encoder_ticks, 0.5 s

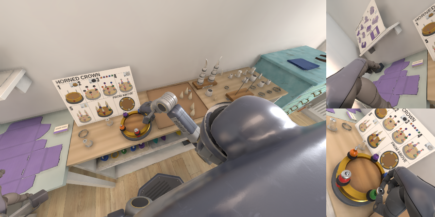R joints 70 20 -74 122 24 -86 0, 431 -184 101, 4 2 -100, 96 28 4, 7, tips 18 31 106, 18 62 108, 7 44 64, -10 42 58, -22 41 52. L joints -81 29 126 141 22 -66 -43, 400 329 202, 54 17 -83, -79 -24 -56, 96, tips 15 12 123, 21 -106 124, 4 -106 125, -13 -107 122, -28 -104 102. Torso joints 559. Base. Head -37 52. Camera 93 -46 634, 50 -37 -78, -60 -80 0
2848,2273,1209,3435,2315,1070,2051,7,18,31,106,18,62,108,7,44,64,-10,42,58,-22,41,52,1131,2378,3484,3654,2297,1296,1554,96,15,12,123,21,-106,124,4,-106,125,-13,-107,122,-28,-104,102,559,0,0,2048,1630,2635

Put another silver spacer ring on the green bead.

2903,2234,1161,3424,2290,1098,2015,11,18,28,106,18,65,107,7,44,64,-10,42,58,-21,41,52,1130,2379,3486,3653,2298,1297,1552,96,15,12,123,21,-106,124,4,-106,125,-13,-107,122,-28,-104,102,560,0,0,2048,1630,2635
